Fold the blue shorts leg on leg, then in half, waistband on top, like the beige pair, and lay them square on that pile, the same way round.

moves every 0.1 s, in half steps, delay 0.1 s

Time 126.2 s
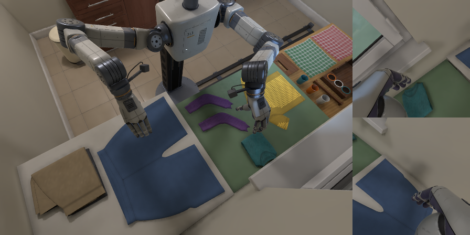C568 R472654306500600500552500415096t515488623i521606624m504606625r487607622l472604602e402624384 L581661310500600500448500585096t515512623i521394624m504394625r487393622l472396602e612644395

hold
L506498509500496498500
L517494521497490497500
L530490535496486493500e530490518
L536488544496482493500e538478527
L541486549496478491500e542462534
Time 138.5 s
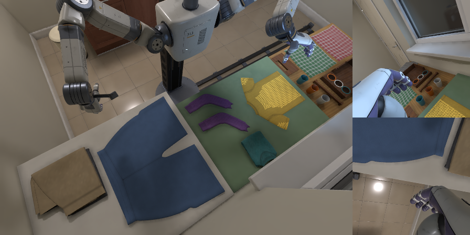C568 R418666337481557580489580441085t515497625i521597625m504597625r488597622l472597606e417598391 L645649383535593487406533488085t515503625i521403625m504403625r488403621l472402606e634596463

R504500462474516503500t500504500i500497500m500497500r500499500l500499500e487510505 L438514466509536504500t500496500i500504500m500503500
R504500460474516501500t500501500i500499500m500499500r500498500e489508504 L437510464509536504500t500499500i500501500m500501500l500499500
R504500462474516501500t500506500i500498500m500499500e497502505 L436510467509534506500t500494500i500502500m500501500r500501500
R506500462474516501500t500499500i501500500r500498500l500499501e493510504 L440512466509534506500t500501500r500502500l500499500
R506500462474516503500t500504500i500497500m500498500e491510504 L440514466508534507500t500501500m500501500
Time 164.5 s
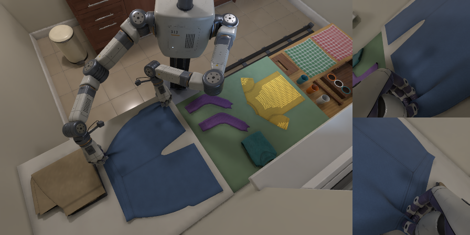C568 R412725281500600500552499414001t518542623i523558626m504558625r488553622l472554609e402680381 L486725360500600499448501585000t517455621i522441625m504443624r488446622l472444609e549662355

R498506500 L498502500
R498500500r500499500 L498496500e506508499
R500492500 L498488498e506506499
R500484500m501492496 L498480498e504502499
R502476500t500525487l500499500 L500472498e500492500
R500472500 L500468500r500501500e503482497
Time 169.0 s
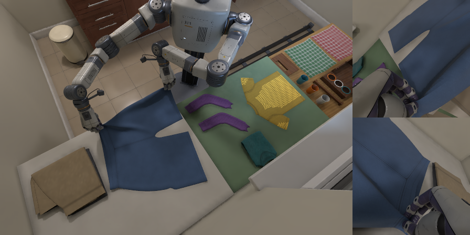C568 R403716324500600501532500405001t518542623i523559626m504558625r488552622l472553609e414676424 L492712384501600500468500595000t517454622i522440626m504445624r488449622l472446609e553655366

Lt501477488m500507497l500501500 B480517469
hold
hold
hold
hold
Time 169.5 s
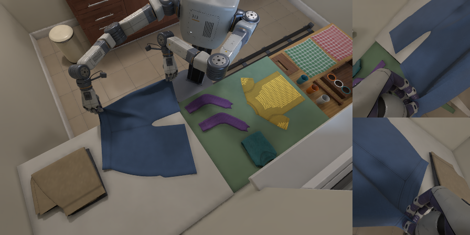C568 R400715344500600500522500403001t518542623i523559626m504558625r488552622l472553609e420676443 L494712396500600500478500597000t518454622i523440626m504446624r488449621l472447609e553655371

hold
hold
hold
hold
hold
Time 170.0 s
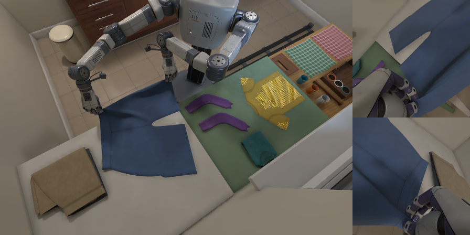C568 R400715344500600500522500403001t518542623i523559626m504558625r488552622l472553609e420676443 L494712396500600500478500597000t518454622i523440626m504446624r488449621l472447609e553655371

hold
hold
hold
hold
R502492498498500500500 L503484493
R505482495494500499500 L505468487e511476494
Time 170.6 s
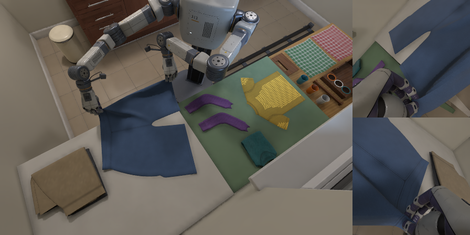C568 R400715344500600500522500403001t518542623i523559626m504558625r488552622l472553609e420676443 L494712396500600500478500597000t518454622i523440626m504446624r488449621l472447609e553655371

R506474491491500498500 L508452478e517448492
R506472489491500498500 L507446474e519430494
R505472485491500498500 L508440470e524414497
R504468481489500498500 L509436463e532420495
R506468478487500497500 L511436457e537438492
